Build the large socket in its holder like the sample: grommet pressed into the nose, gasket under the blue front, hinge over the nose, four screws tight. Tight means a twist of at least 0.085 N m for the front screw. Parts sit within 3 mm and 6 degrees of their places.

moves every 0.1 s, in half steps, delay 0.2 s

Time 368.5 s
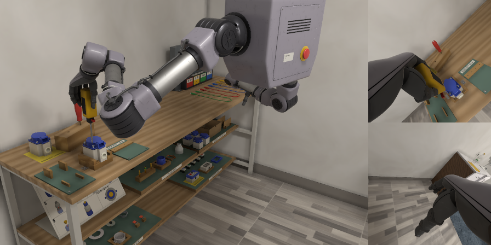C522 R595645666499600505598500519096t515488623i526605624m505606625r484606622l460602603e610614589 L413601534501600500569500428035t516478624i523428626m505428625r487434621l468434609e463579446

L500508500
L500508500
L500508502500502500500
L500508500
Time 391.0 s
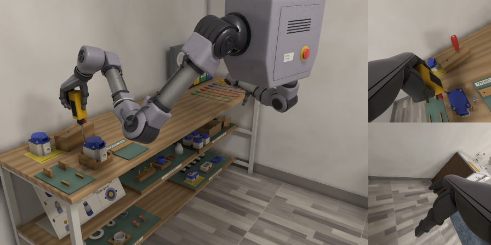C522 R595645666499600505598500519096t515488623i526605624m505606625r484606622l460602603e610614589 L401605542503600503591498458035t508477624i523429625m505426626r487431622l468434609e468599478

Lt513449474r499508498
Lr499508498
L500498500r499507498
Lr499507498
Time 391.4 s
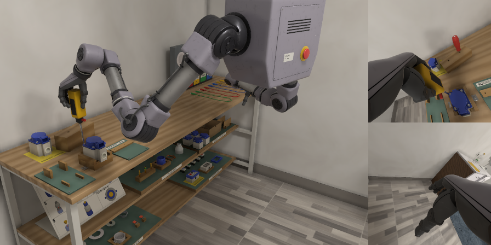C522 R595645666499600505598500519096t515488623i526605624m505606625r484606622l460602603e610614589 L401603541503600502591498458035t510477624i523429625m505426625r487431622l468434609e467598479

Lt512449473r499507498
Lr499507498
Lr499506498
Lr499506499
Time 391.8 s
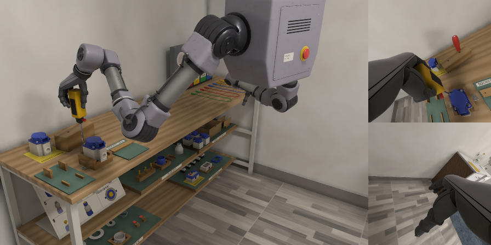C522 R595645666499600505598500519096t515488623i526605624m505606625r484606622l460602603e610614589 L401603541503600502591498458035t513478624i523428625m505427625r487432621l468434609e467598479

Lt509448473r499505499
Lr499505499
Lr499506499
L498494500r499506499
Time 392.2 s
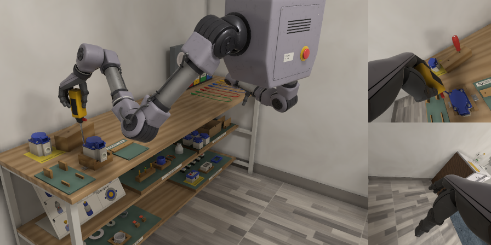C522 R595645666499600505598500519096t515488623i526605624m505606625r484606622l460602603e610614589 L401603541503600502591498458035t515478624i523428625m505427625r487433621l468434609e467598479

L498474502500498500500r499506498
L491458509r499506498
L473464534502498502500r499506498
L456484557502496502500r499505499
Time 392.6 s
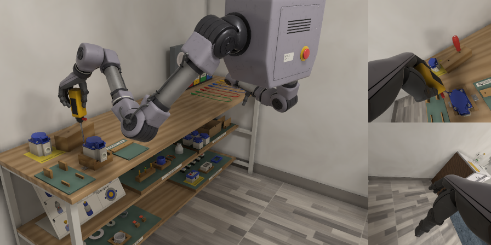C522 R595645666499600505598500519096t515488623i526605624m505606625r484606622l460602603e610614589 L400601542503600502591498458035t515478624i523428625m505427625r487433621l468434609e466597481

L448500572502494502500r499505499
L446504578500494502500r499505499
L446506576500494502500r499506498
L444506576500494502500r499506498
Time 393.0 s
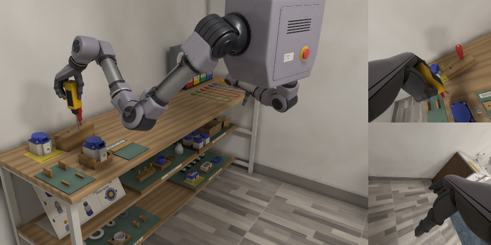C522 R595645666499600505598500519096t515488623i526605624m505606625r484606622l460602603e610614589 L392598553502600503592499461035t515478624i523428625m505427625r487433621l468434609e465595502

L444510574500494504500r499506498
L446514574502496504500r499505499
L453524567r499505499
L458534557500498502500r499505499
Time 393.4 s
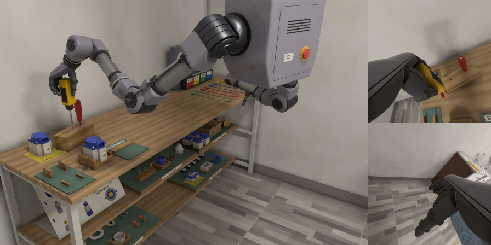C522 R595645666499600505598500519096t515488623i526605624m505606625r484606622l460602603e610614589 L382600566502600503593499464035t515478624i523428625m505427625r487434621l468434609e464588516

L469534542500498502500r499506498
L478526530r499506498
L487514515r499506498
Lr499505499
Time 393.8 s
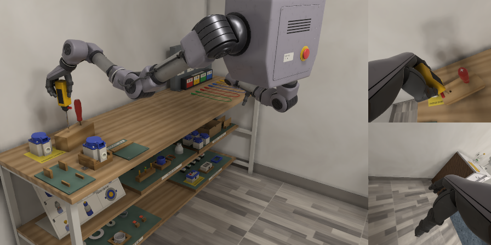C522 R595645666499600505598500519096t515488623i526605624m505606625r484606622l460602603e610614589 L373606579501600503594500466035t515478624i523428625m505427625r487434621l468434609e462578528

Lr499505499
Lr499505499
Lr499506498
L500498502r499506498
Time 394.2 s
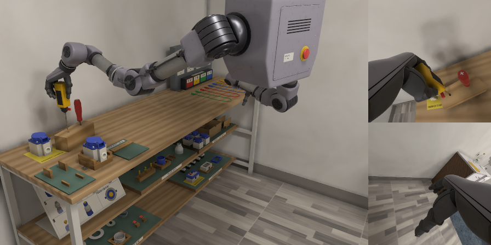C522 R595645666499600505598500519096t515488623i526605624m505606625r484606622l460602603e610614589 L372608580500600504594501466035t515478624i523428625m505427625r487433621l468434609e462578528

Lr499506498
Lr499505499
Lr499505499
L500500500r499505499
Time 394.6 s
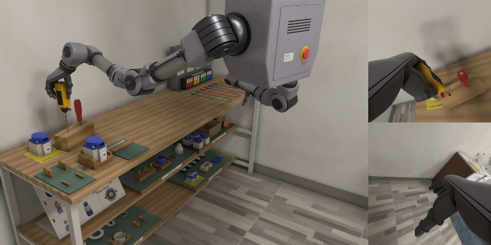C522 R595645666499600505598500519096t515488623i526605624m505606625r484606622l460602603e610614589 L372608580500600504594501466035t515478624i523428625m505428625r487434621l468434609e462578528

L500504500498502498500r499506498
L500508500r499506498
L500508500r499506498
L500506500t507448473r499505499
